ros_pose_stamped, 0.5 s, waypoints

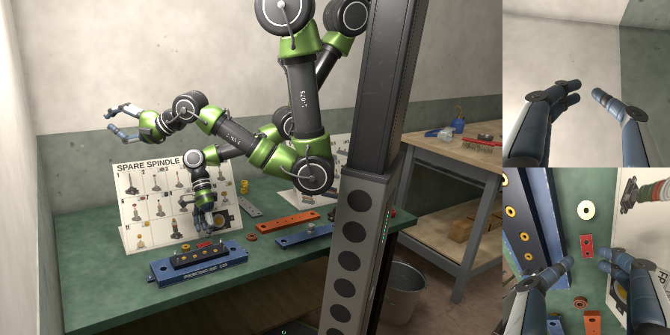R 362 148 843, -3 2 -100, 88 -48 -4, 34, tips 0 -26 145, 12 25 147, -12 25 147. L 510 355 1236, 95 29 5, 4 1 -100, 15, tips 0 16 145, 12 -15 146, -12 -16 146. Base. Camera -281 977 1489, 46 -81 -37, -86 -51 4
right_pose: {position: {x: 0.3619, y: 0.1480, z: 0.8430}, orientation: {x: -0.860, y: -0.510, z: 0.008, w: 0.018}}
right_gripper: {position: 0.0344}
right_thumb: {thumb_x: 0.0000, thumb_y: -0.0262, thumb_z: 0.1450}
right_index: {index_x: 0.0115, index_y: 0.0254, index_z: 0.1466}
right_middle: {middle_x: -0.0115, middle_y: 0.0251, middle_z: 0.1466}
left_pose: {position: {x: 0.5098, y: 0.3551, z: 1.2364}, orientation: {x: -0.556, y: 0.409, z: -0.430, w: 0.581}}
left_gripper: {position: 0.0149}
left_thumb: {thumb_x: 0.0000, thumb_y: 0.0165, thumb_z: 0.1453}
left_index: {index_x: 0.0115, index_y: -0.0155, index_z: 0.1464}
left_middle: {middle_x: -0.0115, middle_y: -0.0155, middle_z: 0.1464}
base: {forward: 0.0000, left: 0.0000, turn_left: 0.000}

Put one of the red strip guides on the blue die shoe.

right_pose: {position: {x: 0.3631, y: 0.1495, z: 0.7976}, orientation: {x: -0.858, y: -0.514, z: 0.010, w: 0.014}}
right_thumb: {thumb_x: 0.0000, thumb_y: -0.0258, thumb_z: 0.1450}
right_index: {index_x: 0.0115, index_y: 0.0258, index_z: 0.1465}
right_middle: {middle_x: -0.0115, middle_y: 0.0252, middle_z: 0.1466}
left_pose: {position: {x: 0.5102, y: 0.3555, z: 1.2361}, orientation: {x: -0.556, y: 0.410, z: -0.430, w: 0.582}}
left_gripper: {position: 0.0150}
left_thumb: {thumb_x: 0.0000, thumb_y: 0.0164, thumb_z: 0.1452}
left_index: {index_x: 0.0115, index_y: -0.0158, index_z: 0.1462}
left_middle: {middle_x: -0.0115, middle_y: -0.0158, middle_z: 0.1460}
base: {forward: 0.0001, left: 0.0000, turn_left: 0.000}
